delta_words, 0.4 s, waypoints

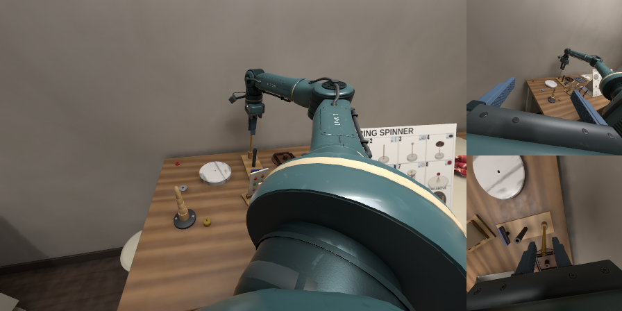R 82 310 652, 1 100 0, -14 0 99, 32. L -422 69 -19, 33 14 93, 94 3 -34, 110. Base. Head -55 35. Camera 1336, 0 57 82, 100 0 0

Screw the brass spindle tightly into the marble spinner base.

R down 2 tipaway 0 close 32 L right 0 B500500500 E501500
